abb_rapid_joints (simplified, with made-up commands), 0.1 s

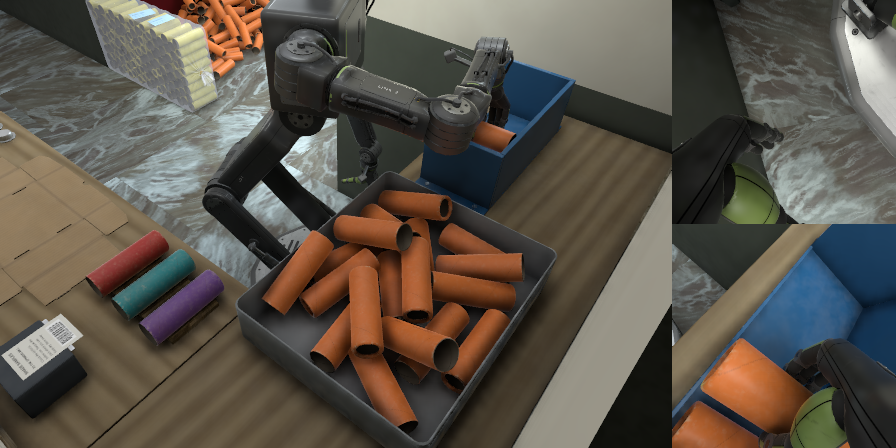R joints 83 14 -87 97 76 -81 14, 416 20 906, -9 -42 -90, 37 83 -42, 47, tips 15 13 124, 21 75 125, 4 75 125, -13 77 122, -27 77 109. L joints -7 15 -24 28 10 -25 14, 37 344 354, -68 15 -72, -73 -9 67, 96, tips 15 12 123, 21 -106 124, 4 -106 125, -13 -107 122, -28 -104 102. Torso joints 401. Base. Camera 360 -1117 1685, -19 68 -71, 97 26 -1
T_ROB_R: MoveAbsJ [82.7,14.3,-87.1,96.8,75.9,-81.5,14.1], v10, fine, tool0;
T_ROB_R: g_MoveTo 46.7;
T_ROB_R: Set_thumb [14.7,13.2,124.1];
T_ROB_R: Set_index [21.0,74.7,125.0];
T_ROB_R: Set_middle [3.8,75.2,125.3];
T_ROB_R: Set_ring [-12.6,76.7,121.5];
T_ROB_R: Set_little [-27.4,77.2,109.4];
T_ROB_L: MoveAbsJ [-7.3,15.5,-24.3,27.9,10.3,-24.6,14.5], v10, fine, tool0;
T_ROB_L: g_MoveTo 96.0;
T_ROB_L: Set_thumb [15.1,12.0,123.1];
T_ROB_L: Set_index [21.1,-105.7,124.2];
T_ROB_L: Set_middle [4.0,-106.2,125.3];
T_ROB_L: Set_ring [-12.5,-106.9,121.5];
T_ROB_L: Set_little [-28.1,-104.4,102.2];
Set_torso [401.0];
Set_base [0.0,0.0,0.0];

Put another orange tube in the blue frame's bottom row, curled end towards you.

T_ROB_R: MoveAbsJ [82.3,14.5,-87.2,97.1,75.4,-81.0,14.2], v50, fine, tool0;
T_ROB_R: g_MoveTo 32.1;
T_ROB_R: Set_thumb [14.4,22.5,123.2];
T_ROB_R: Set_index [20.9,69.5,124.2];
T_ROB_R: Set_middle [3.9,71.8,124.5];
T_ROB_R: Set_ring [-12.5,75.8,120.9];
T_ROB_R: Set_little [-27.4,77.3,109.4];
T_ROB_L: MoveAbsJ [-7.2,15.4,-24.3,27.7,10.4,-24.5,14.4], v10, fine, tool0;
T_ROB_L: Set_thumb [15.0,12.0,123.1];
